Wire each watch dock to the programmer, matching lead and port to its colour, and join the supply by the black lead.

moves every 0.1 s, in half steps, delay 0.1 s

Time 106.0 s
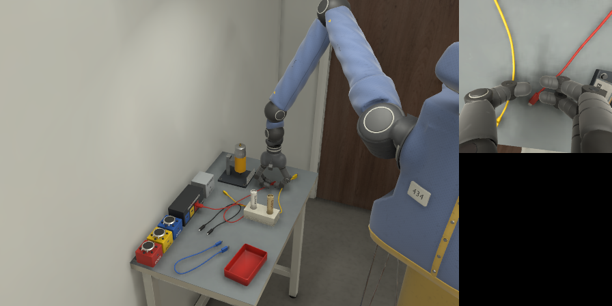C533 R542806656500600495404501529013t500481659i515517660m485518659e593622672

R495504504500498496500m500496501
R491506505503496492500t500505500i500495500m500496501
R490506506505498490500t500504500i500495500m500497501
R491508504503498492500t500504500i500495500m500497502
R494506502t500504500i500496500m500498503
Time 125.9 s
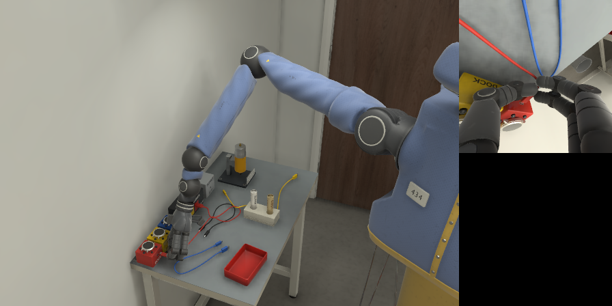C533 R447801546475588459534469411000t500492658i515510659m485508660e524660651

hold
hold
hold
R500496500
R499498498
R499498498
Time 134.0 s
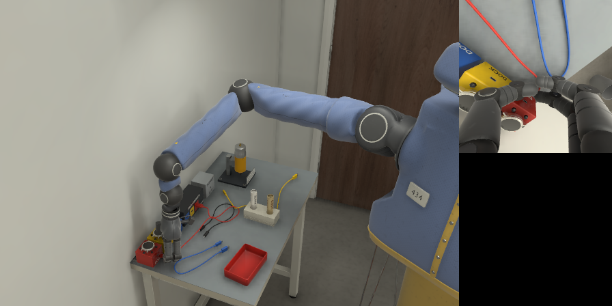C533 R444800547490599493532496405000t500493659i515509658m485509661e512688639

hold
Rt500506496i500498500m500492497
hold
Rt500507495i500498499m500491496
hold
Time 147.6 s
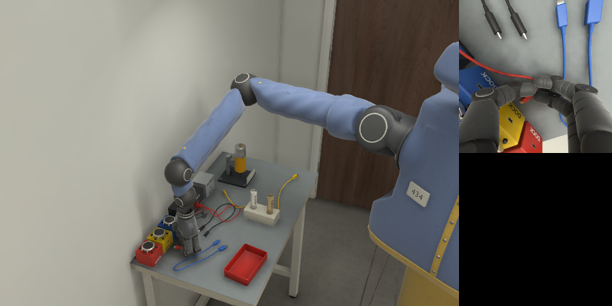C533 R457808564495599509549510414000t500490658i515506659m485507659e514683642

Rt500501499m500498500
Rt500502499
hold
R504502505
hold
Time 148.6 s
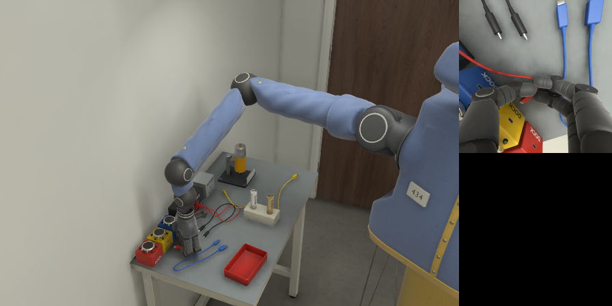C533 R457808565495599509549510414000t500491658i515506659m485507659e515683642

hold
R503498503
R502492499
R504484499
R504474499
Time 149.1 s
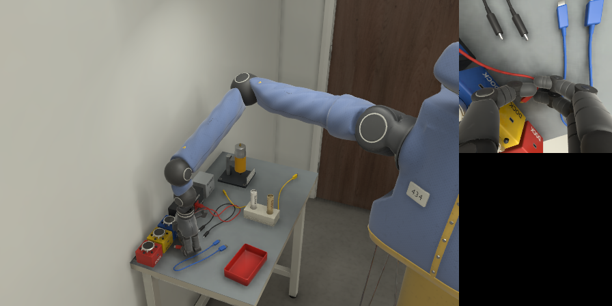C533 R457807565496599509549510414000t500490658i515506659m485506660e515683643

R504462499i500499500m500497499
R503458497
R501470497
R502488499
hold
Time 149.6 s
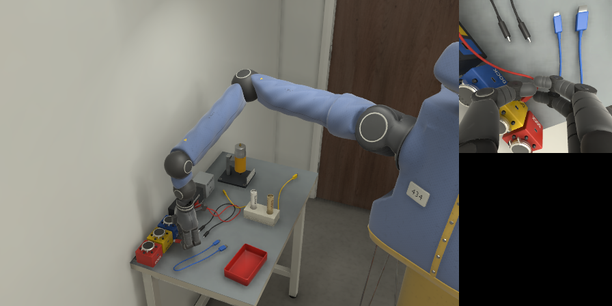C533 R457800565495599509549510414000t500490658i515506659m485506660e515680644

hold
hold
R502476489496502501500
R499458477491506504500
R498458468479512506500
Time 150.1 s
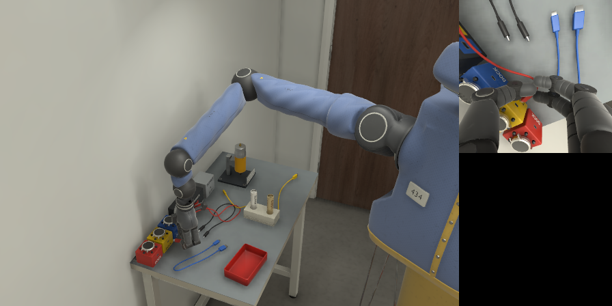C533 R457797563495600507548509413000t500490658i515505659m485506660e515679644

R498470462467518509500
R498482456461520511500
R496492450460518513500e537436529
R496506450460516518500e535448525
R496516457462514517500
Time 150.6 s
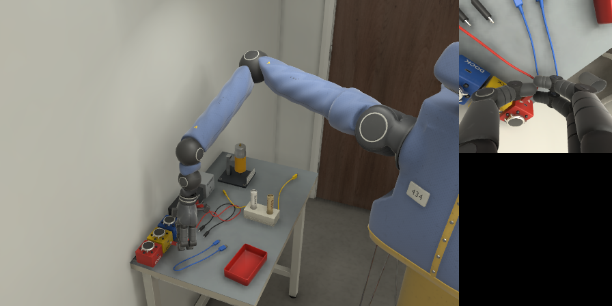C533 R456792550485597479534486407000t500490658i515505659m485506660e523664650

R500524466473510513500
R499526477486506508500
R501518485
R502506495
hold
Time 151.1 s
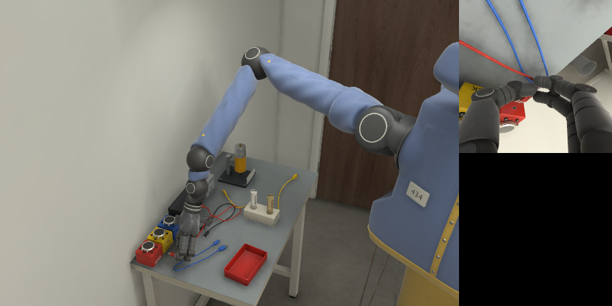C533 R455798543476591466529473408000t500490658i515505659m485506660e525662652

R504496500498500501500
hold
hold
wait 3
R499496498
hold
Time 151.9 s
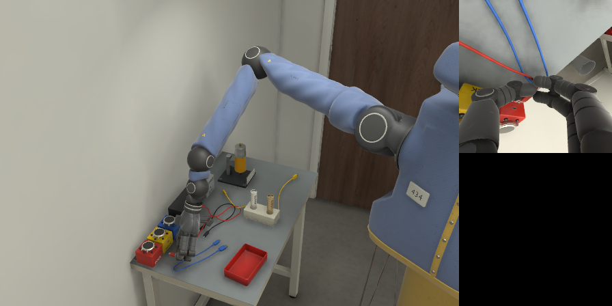C533 R455798543476591465529472408000t500490658i515505659m485506660e525661652

hold
hold
R488502507501500502500
R475508512
R475508512
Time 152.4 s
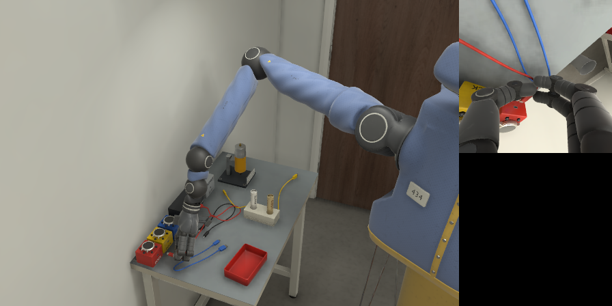C533 R452799544476591465529473408000t500490658i515505659m485506660e525662652

R482504509
R493500505
hold
hold
R502496499
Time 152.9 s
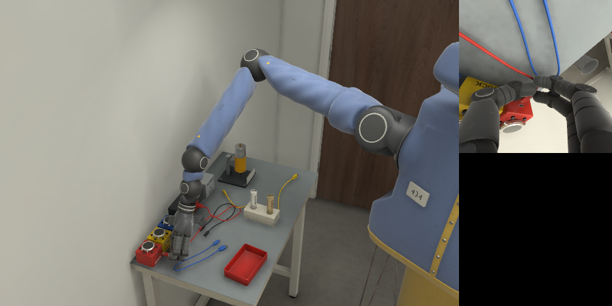C533 R449801546476591465529473408000t500490658i515505659m485506660e524663651

hold
R495492498
R490488497
R490492497
R492498497
R494502496
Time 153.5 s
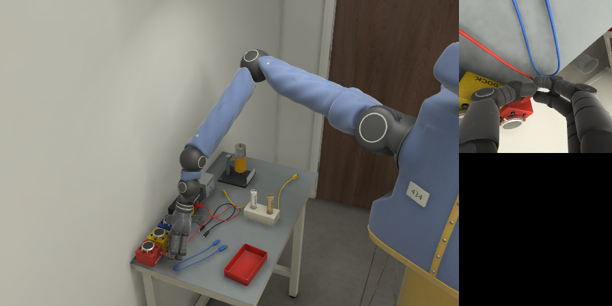C533 R447799545476591465529473408000t500490658i515505659m485506660e524664651

R494502496
R495502498
R495502498
R495500498
R497498497
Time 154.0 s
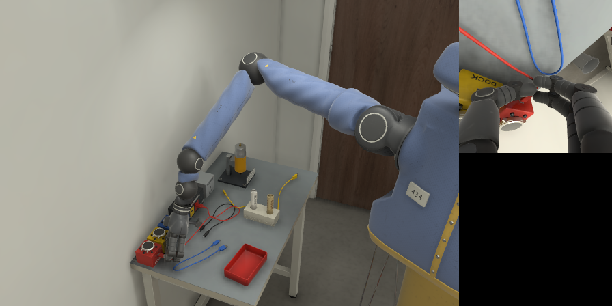C533 R445801545476591465529473408000t500490658i515505659m485506660e522666650

R497498499
hold
hold
R501494502494498502500t500502499
R501492504489498504500
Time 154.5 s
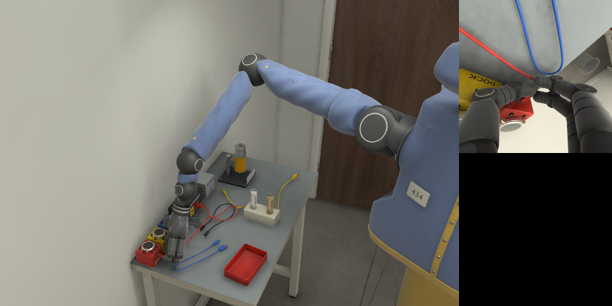C533 R444801544476591466529473408000t500490658i515505659m485506660e522667650

R500494506
R498496505i500499500
R495496504502500499500
R493496505506500498500
R493496503506498498500
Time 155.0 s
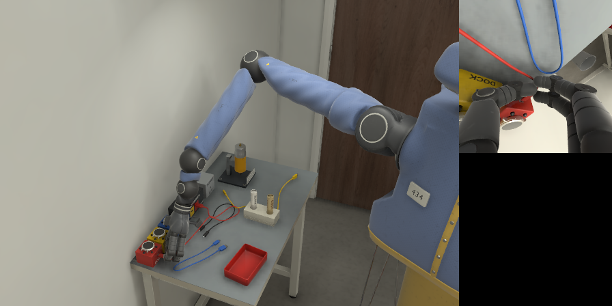C533 R444801545474589462530470409000t500491658i515506659m485507660e523665651

R493496503504498499500
hold
R495496504501498497500
hold
hold
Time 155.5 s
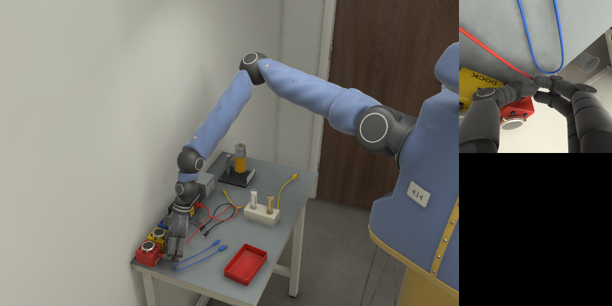C533 R444801545475590465529473408000t500491658i515506660m485507660e522666650

R494498502
R496500501
hold
R496502500
R496504500
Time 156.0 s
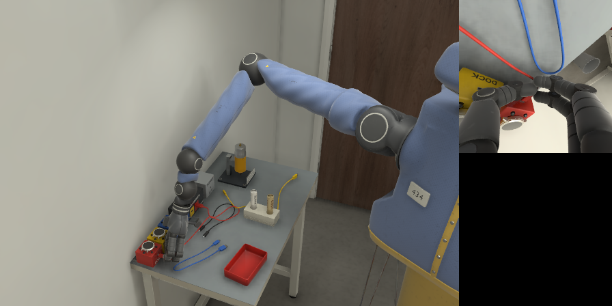C533 R444801545475591466529473408000t500491658i515505660m485507660e522667650

hold
hold
hold
R496500500499498498500
R496498500503498497500
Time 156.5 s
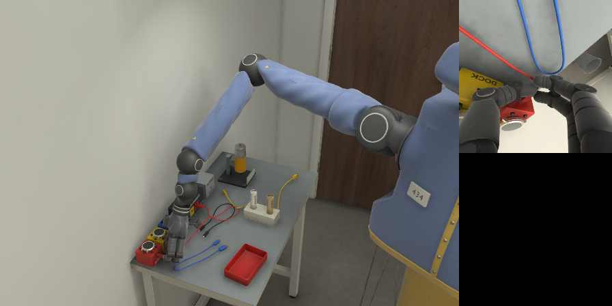C533 R444801545475591467529474408000t500491658i515505660m485507660e522667650

R496496500504498494500
R496494500507498495500
R496494501510498494500
R496496501510498494500
R496496501510498494500
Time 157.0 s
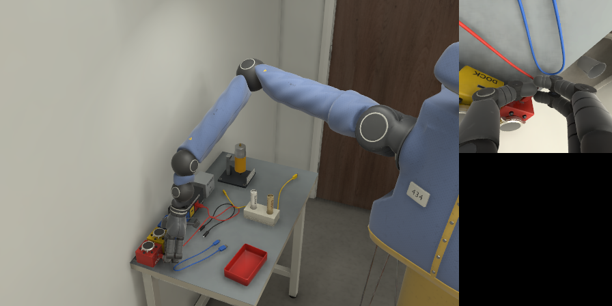C533 R444801545479594473529480406000t500491658i515505660m485507660e520671648

R494494502511500496500
R494494500511500496500
R494496502509500495500
hold
hold
